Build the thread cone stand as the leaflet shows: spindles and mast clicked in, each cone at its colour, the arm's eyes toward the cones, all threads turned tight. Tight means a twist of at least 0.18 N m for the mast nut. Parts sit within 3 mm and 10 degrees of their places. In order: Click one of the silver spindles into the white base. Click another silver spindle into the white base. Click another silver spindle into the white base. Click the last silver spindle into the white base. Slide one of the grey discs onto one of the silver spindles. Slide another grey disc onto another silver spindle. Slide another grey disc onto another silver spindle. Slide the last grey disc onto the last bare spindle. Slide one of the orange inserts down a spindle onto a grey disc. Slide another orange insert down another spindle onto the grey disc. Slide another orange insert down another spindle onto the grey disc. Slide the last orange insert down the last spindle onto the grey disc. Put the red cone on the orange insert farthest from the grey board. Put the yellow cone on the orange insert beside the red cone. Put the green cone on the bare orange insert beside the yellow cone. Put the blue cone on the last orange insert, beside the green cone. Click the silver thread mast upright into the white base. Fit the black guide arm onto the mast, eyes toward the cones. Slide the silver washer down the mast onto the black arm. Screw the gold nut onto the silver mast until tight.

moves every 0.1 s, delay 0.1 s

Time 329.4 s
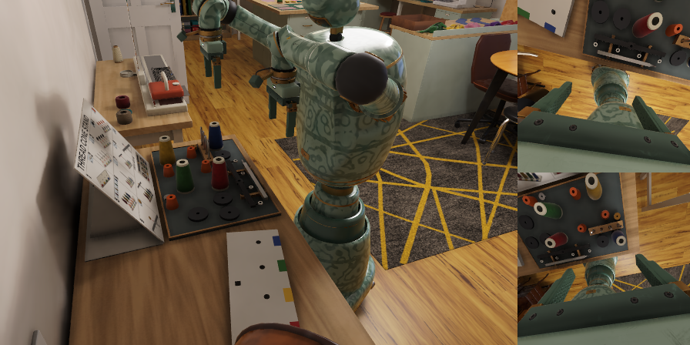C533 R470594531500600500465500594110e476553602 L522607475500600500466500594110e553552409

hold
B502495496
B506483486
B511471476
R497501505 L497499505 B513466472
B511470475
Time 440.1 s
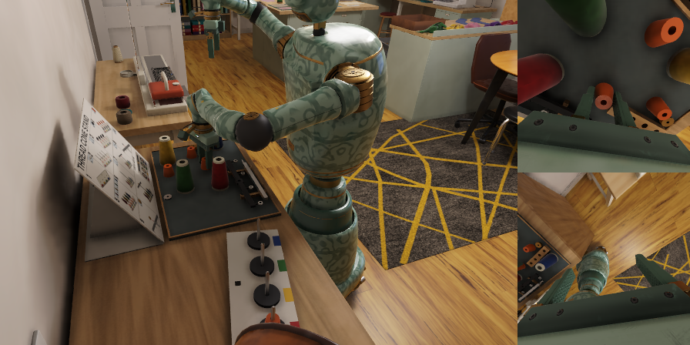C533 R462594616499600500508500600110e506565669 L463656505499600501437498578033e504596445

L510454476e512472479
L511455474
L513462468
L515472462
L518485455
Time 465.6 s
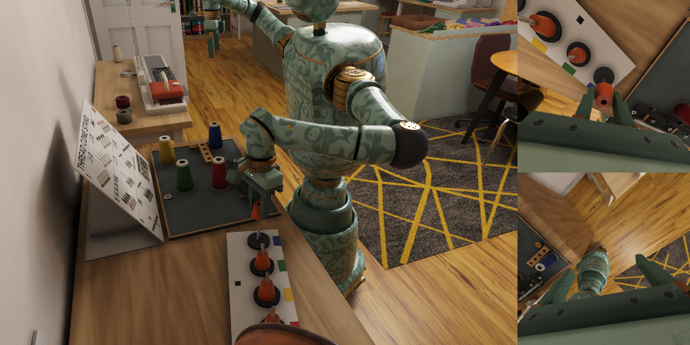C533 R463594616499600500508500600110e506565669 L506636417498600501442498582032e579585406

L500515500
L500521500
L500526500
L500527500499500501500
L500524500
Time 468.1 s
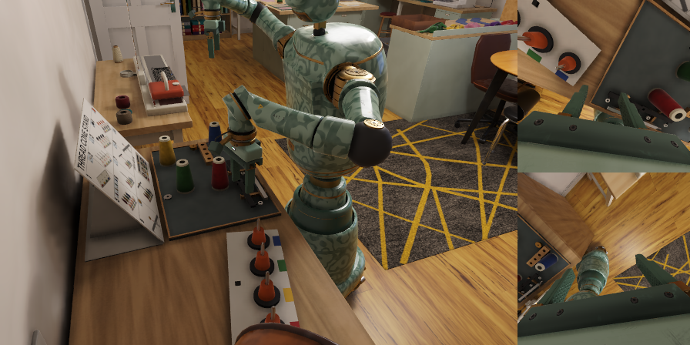C533 R463594616499600500508500600110e506565669 L495632443498600500446499584056e561584406

L477495549501503500500
L477495549501503500500
L477495549501503500500
L479497546500503500500
L481500542
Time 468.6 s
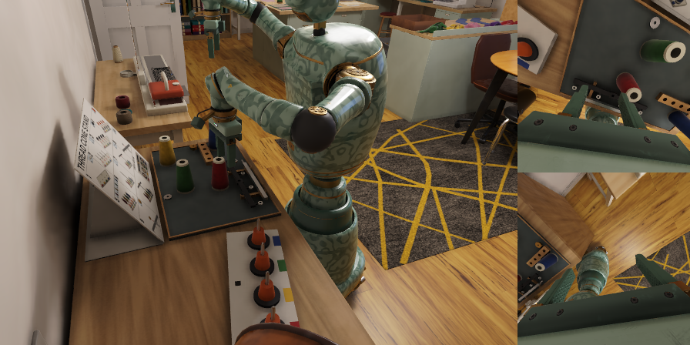C533 R462594616499600500508500600110e506565669 L483630469500600501450499587056e535581415

L485504533501501501500
L489508522
L494508512
L498504505
hold
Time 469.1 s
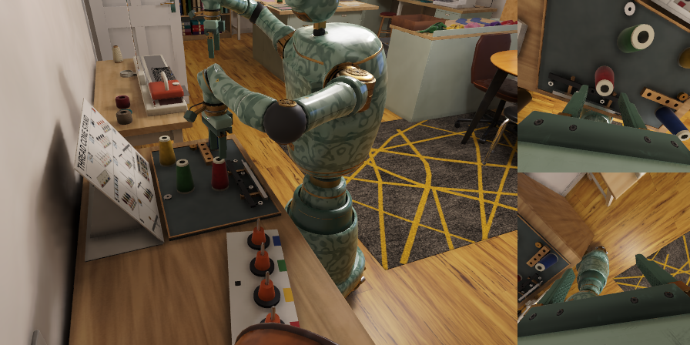C533 R462594616499600500508500600110e506565669 L477632483500600501452499587056e521581424

hold
hold
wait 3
L501510500
L501520500
L500525500
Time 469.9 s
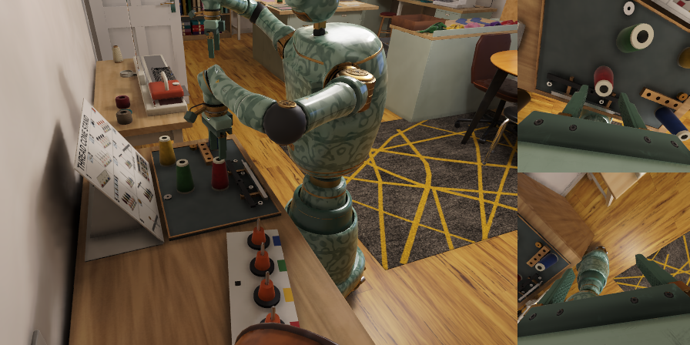C533 R462594616499600500508500600110e506565669 L477633483499600501452499588056e521582424

L500524500499500500500
L501520500
L501516500
L500509500
hold
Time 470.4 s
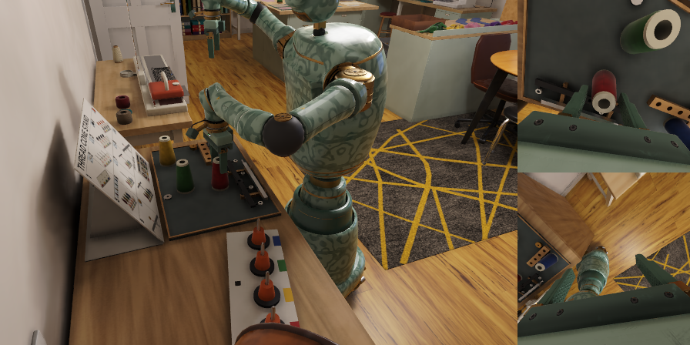C533 R462594616499600500508500600110e506565669 L477645483500600500452500588056e520589425

hold
L501499500500500500460
L501499500500500500460
L500499500500500500460
hold
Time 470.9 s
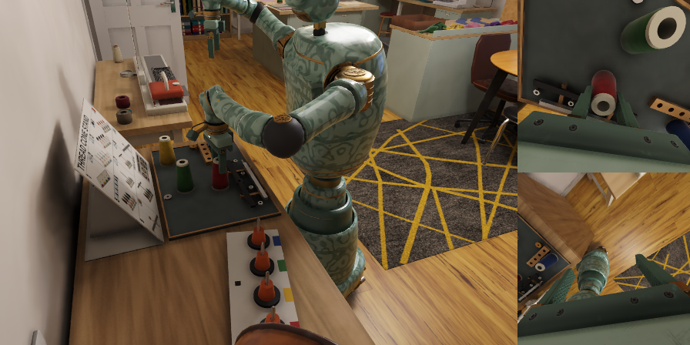C533 R462594616499600500508500600110e506565669 L477647483500600500452499588039e520590425

hold
hold
L502489496
L504479490e508491492
L508476478
L511477464
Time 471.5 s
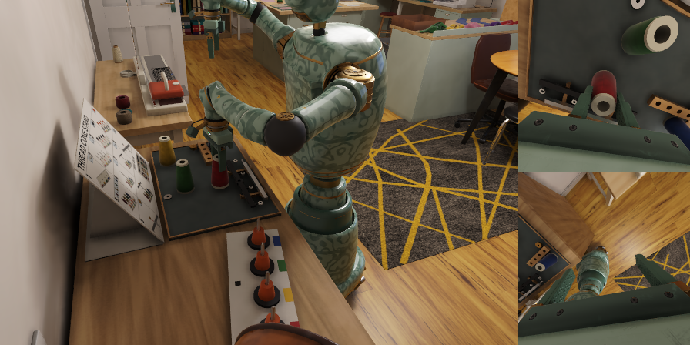C533 R462594616499600500508500600110e506565669 L477644482499600500452499588039e522588423

L513479456
L515483454
L515484453
L515484453
L515484452
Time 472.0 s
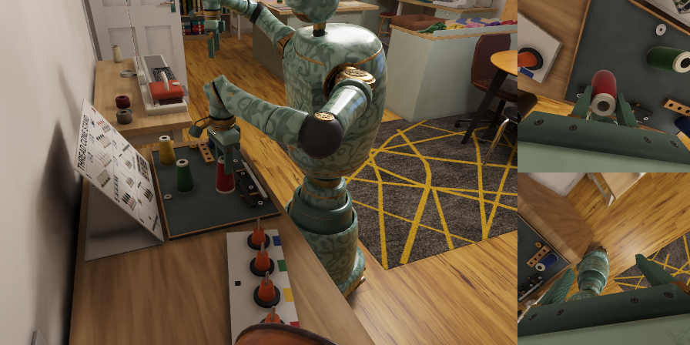C533 R462594616499600500508500600110e506565669 L484632458499600501452499588039e540583412

L515484451
L515484452
L515484452500500500500
L515484452
L515485452
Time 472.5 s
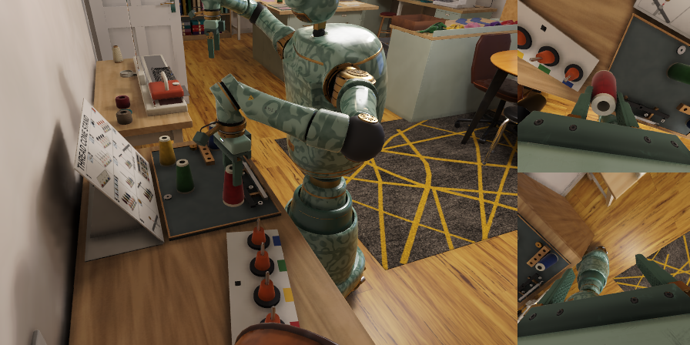C533 R462594616499600500508500600110e506565669 L491623432498600501452498588039e559581407

L514488452
L515491451
L515495450
L515498450
L516499449
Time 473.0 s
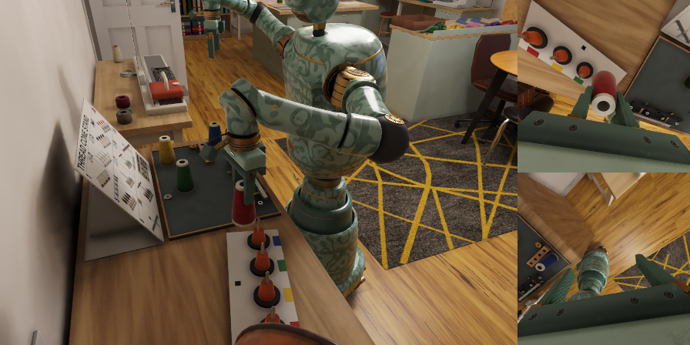C533 R463594616499600500508500600110e506565669 L498618406498600501452498588039e570581406

L515498450
L515498450
L515498450
L516499450
L515499451
